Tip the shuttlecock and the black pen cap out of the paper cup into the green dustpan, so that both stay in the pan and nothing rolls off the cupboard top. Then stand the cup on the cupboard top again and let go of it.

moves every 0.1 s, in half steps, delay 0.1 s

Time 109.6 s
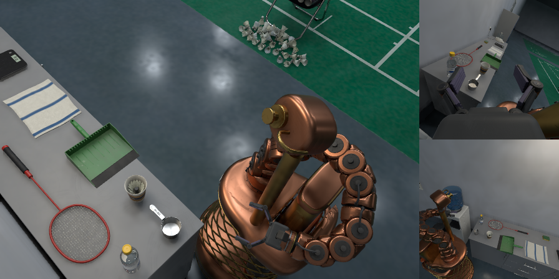C555 R549739349410507543537461584096e635714369

hold
R506482497499494497500
R518456489498484496500
R528430479494476494500
R532414468492472493500e524462562
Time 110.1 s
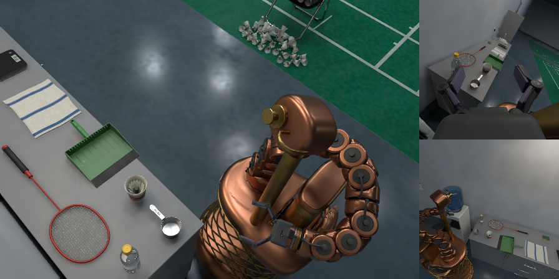C555 R552732348407510536530461587096e637711373

R532404461489470496500e519460559
R531400458485470498500e511454553
R525402457482472499500e503454543
R525398457478474501500
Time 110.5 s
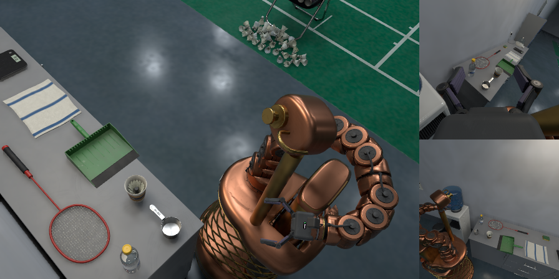C555 R559712339402516514509469595096e640701385

R523398456477476503500
R521398455476476505500
R519398458477478508500
R520396461476480509500
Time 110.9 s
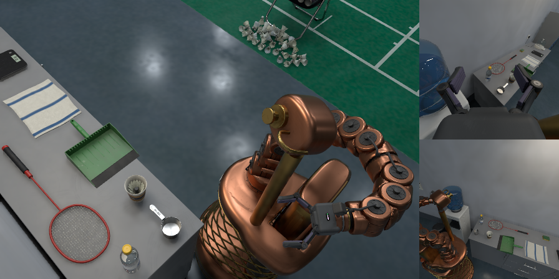C555 R564690330401516495492486599096e638691390

R521396464478482510500
R523394467478482510500
R526394471480480511500
R525394477480480514500
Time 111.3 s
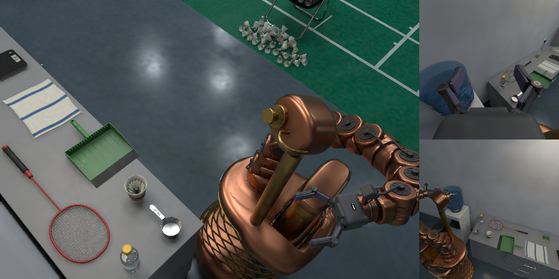C555 R569667323402509480480501598096e636685390

R524390486482480515500
R527390493485478514500
R529390503485478514500
R530390512485476514500
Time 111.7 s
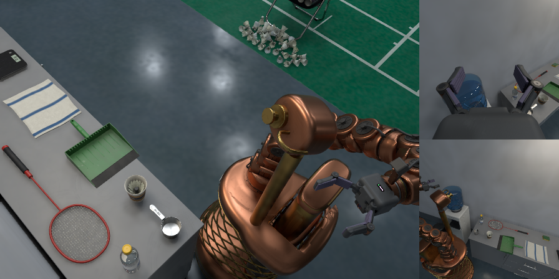C555 R575644321406498466466511593096e632680390

R526394524486474513500
R525396537487474511500
R522400547489472507500
R516404557490470506500
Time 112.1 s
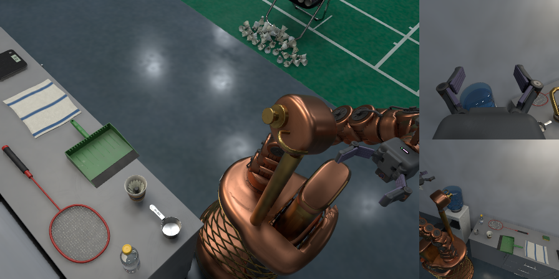C555 R581622327414488450449516584096e629674396

R509414569490468501500
R498424575492466498500
R484434581493464492500
R471446587494464487500
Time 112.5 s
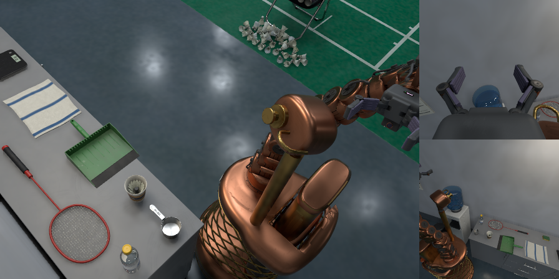C555 R581604342428485432431522569096e623665412

R457462586496466484500
R446478582498468480500
R431496569500470477500
R419514562502474473500
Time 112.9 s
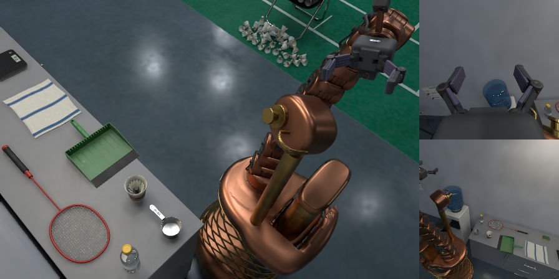C555 R571597360446492416420534549096e608658430

R414532554504476472500
R414542545506480473500
R414554538508484474500
R415566527512488475500
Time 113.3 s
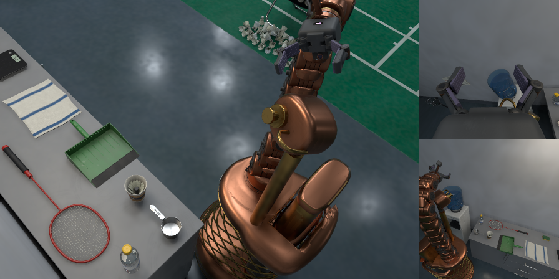C555 R553604370460504408420548536096e591657442

R418574527513494477500
R422578520514498480500
R429582524514502483500
R431586520515504486500
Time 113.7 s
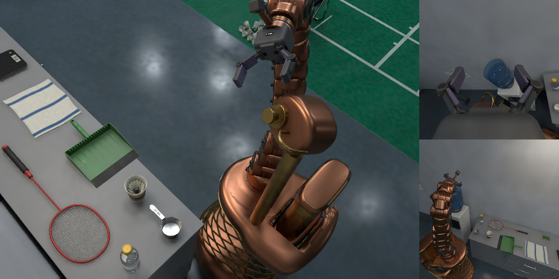C555 R535620375467517407427557537096e578660452

R436590519518508489500
R438590520518510492500
R443594518519512495500
R445598519520516498500
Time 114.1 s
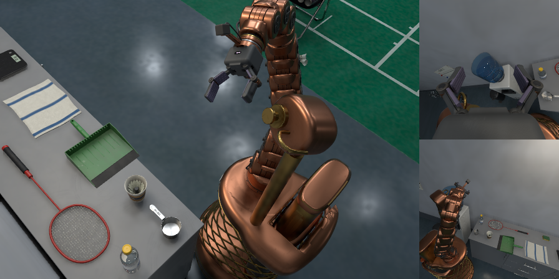C555 R521640379464530412433557547096e572665460

R451600518520518502500
R452600519520520505500
R453602517521520507500
R454602513522520510500e513524505
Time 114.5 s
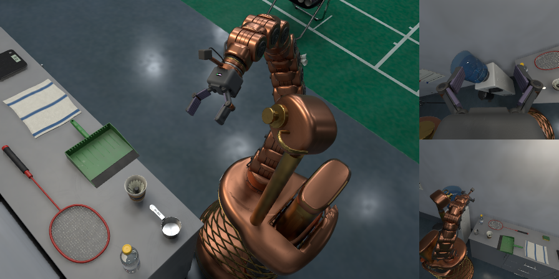C555 R511662382452540422439549563096e573671466

R455602514524520514500
R455602514525518517500
R454600508524516518500
R450600506524514518500
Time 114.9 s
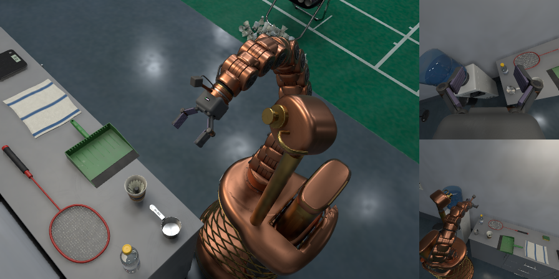C555 R501684384438546436444530577096e577676466

R451602502525510517500
R452602500525506517500
R450600499526504515500
R450598499525504512500
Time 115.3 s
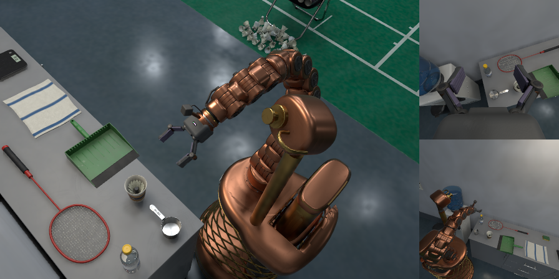C555 R491706383428548449447509584096e579679459

R449600496522502510500
R448600498521500507500
R449602501519498504500e454514451
R449600501515498502500
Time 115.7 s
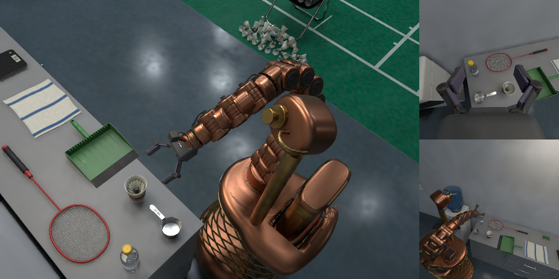C555 R480728382424551459448491585096e575681446

R449602505512498500500
R451600509508498498500
R452600519505496496500
R456598525500494496500
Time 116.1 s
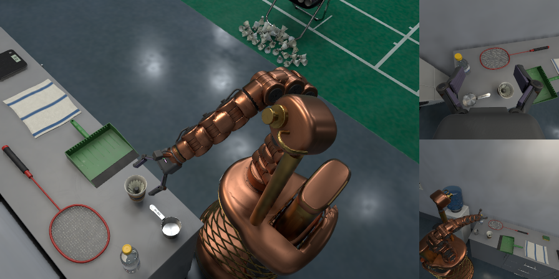C555 R469749383426555462446485583096e563684435

R459600536495492497500e430536485
R465598545492490498500e431540488
R474598554489486498500e426548513
R478588563486482501500e420556544
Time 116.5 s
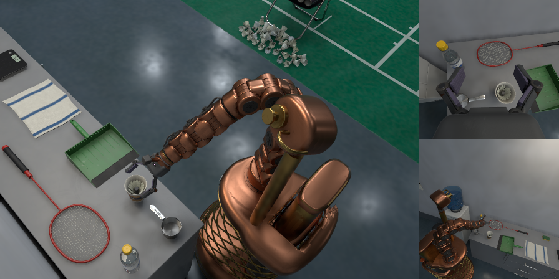C555 R461770390430555455441489580096e548692431

R484586572485478503500e416562567
R493582577483476506500e416570583
R500580581483474506500e417576588
R506576582484470504500e419580594
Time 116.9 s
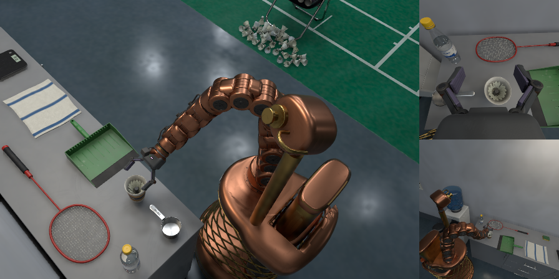C555 R458788405437548439429496570096e531704443

R510572579484466504500
R517570579484466507500
R522564570487466506500
R518550557490470506500
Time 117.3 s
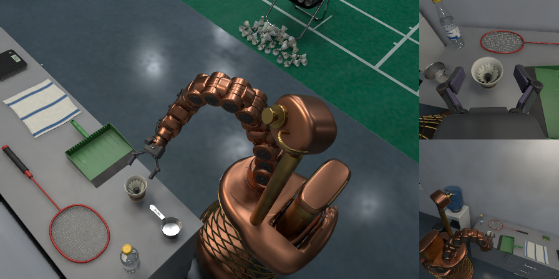C555 R461803422452539421415500552096e515721462

R513536537494480503500
R509522521495490501500
R504508509497494501500
hold
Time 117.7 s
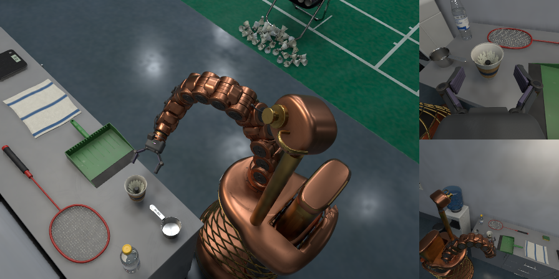C555 R463809429462534414408500540096e509733474

hold
hold
R498524487
R494548474
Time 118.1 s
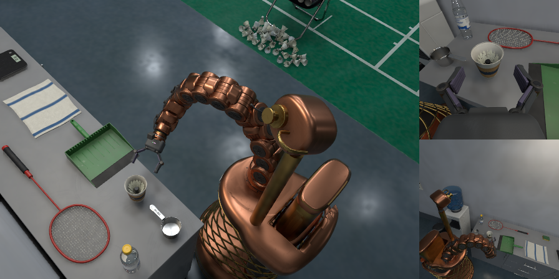C555 R463810429463534414408500540096e508733475

R488558461500502500500
R483552453
R480544450e472536477
R479532451
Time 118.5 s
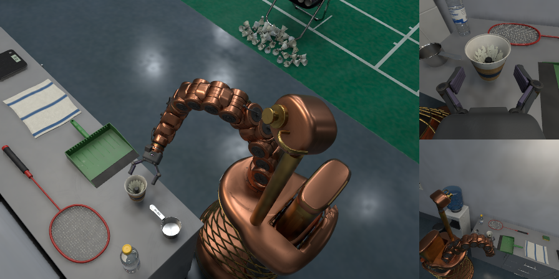C555 R460822420462534414408500540096e502743472

R483520458
R486512464
R489506475
R493504484
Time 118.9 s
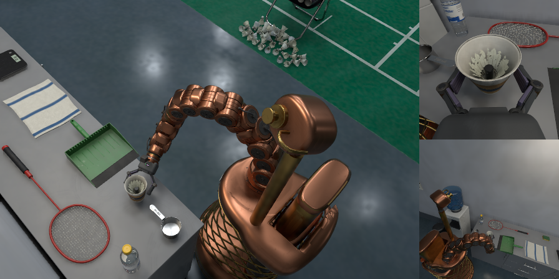C555 R456826411462534414408500540096e498747466

R497502494
hold
hold
R500500500500500500475
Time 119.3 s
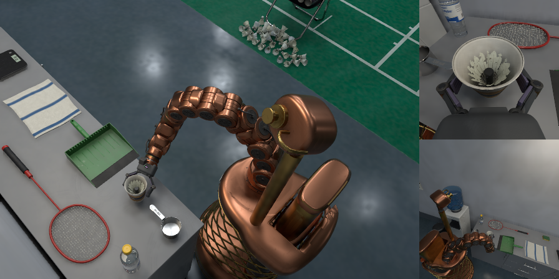C555 R456826410462534414408500540096e497748464

hold
hold
hold
hold
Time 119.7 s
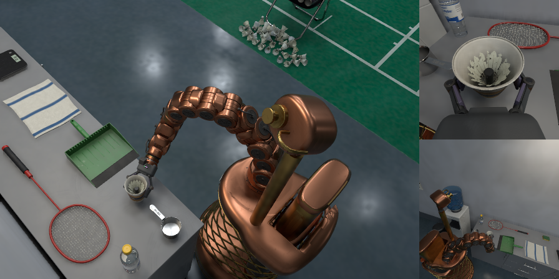C555 R456826410462534414408500540079e497748464

hold
hold
hold
R500500500
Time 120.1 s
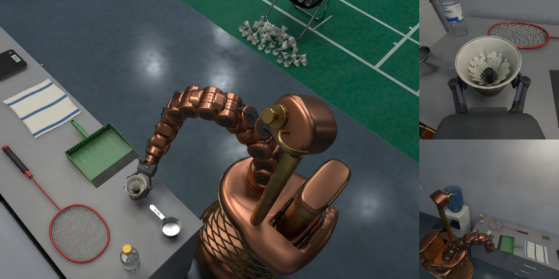C555 R456826410462534414408500540073e497748464

R500490500
R497478501498502499500
R490462506492506493500
R480452511486512488500
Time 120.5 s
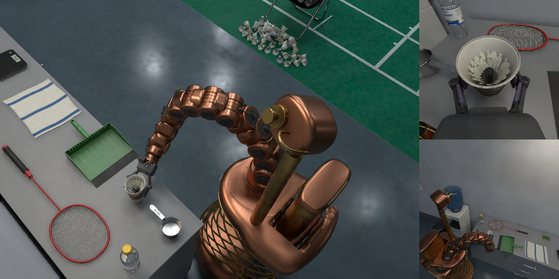C555 R455823410461534414409502541072e498746464

R469454517482516483497
R463462520479518481496
R456470525477520480508
R453478526477522480500
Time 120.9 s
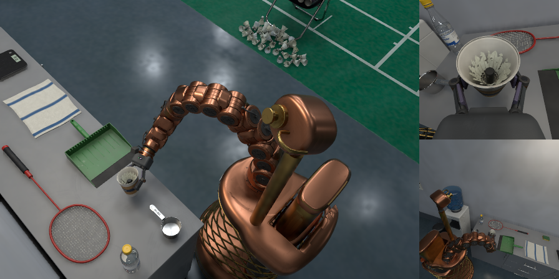C555 R448814414456528415416520550071e499742466

R453486526477522480490
R452490528477522480500
R451494529478522478500
R449500528478520478510
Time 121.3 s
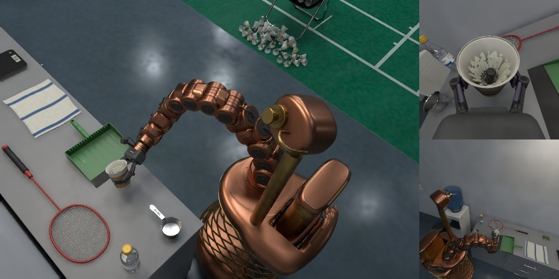C555 R437811420447522418429541557070e498744471

R449502528478520478500
R451504529480522479500
R452506528480524479500
R452508528479522481493
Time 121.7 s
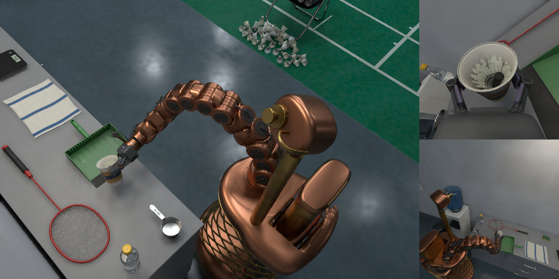C555 R426811426439518423446561558081e496748474

R451508529477522480500
R452510528478522478500
R450512527478522478500
R452514528480522479500
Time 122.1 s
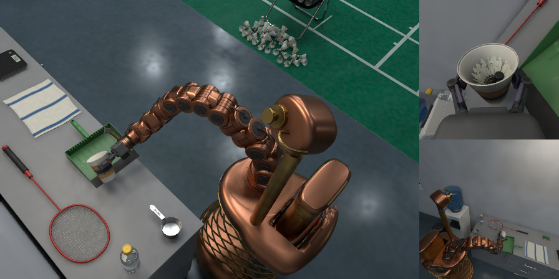C555 R416813431430516430465577553075e493752475

R461512524484518484500
R472508516489514487496
R486506508493510492500
hold
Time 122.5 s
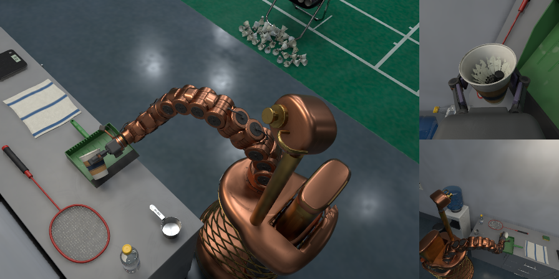C555 R408815436425517436480586547072e490755475

R500502500
hold
R500502500500500500496
R502502501500500500509
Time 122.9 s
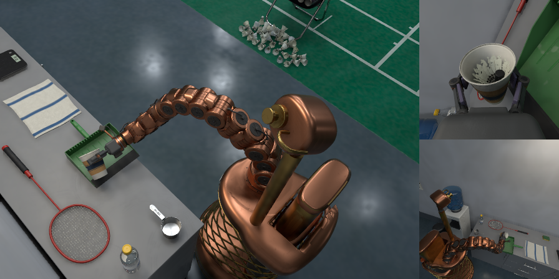C555 R407815436424518437481587547071e490755474

R502500501500500500490
R500498500500500500510
R500500500500500500490
R500502500498500499497
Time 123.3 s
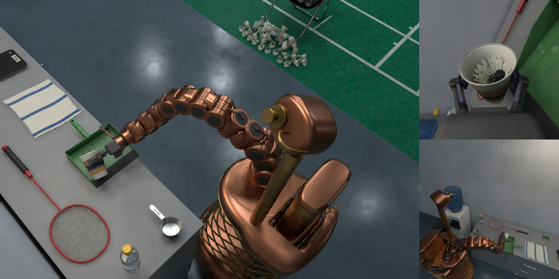C555 R407815436424518437481587547074e490755474

R498504503492502493494
R494506506485504487500
R493508508479504481500
R492510509474506476500
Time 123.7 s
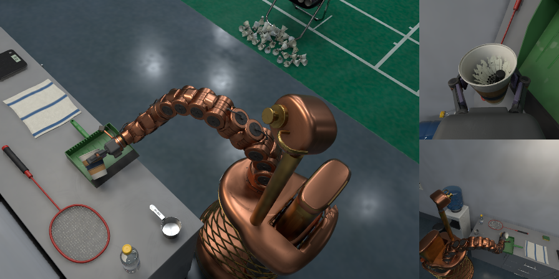C555 R407816437424518437488591540073e490756475

R491510511474508473500
R491506511476508473500
R490504513476508473500
R490504513474508473500
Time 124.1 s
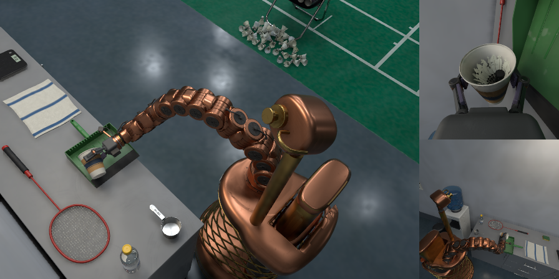C555 R405818439425521437509597522072e489757476

R492504514474510473500
R492504514475510474500
R491504516475510474500
R490506517473510475500
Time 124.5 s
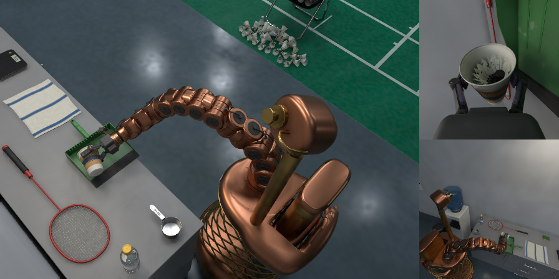C555 R403819442426525438530595503072e488758476

R491504516473508478500
R491502516477508480500
R491502516479508481500
R492502514478508483500
